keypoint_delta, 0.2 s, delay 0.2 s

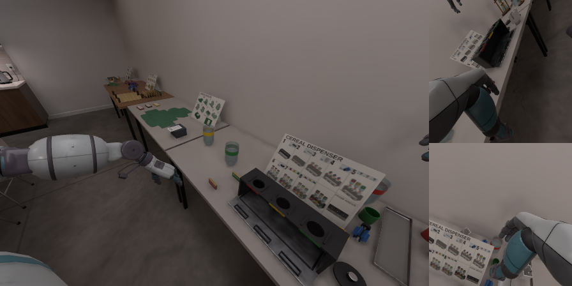R 614 238 327, -17 96 20, 78 1 62, 75, tips 21 11 153, 30 106 155, 6 106 154. L -229 575 491, 1 97 22, -100 -1 9, 59, tips 21 -3 153, 21 -112 154, 9 -54 93. Base. Camera 684, 0 56 83, 100 0 0

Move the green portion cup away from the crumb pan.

R542597500487495538513493516t500500500i500500500m500499500 L500500500504501500495500501t500500500i500500500m500500500 B500500500
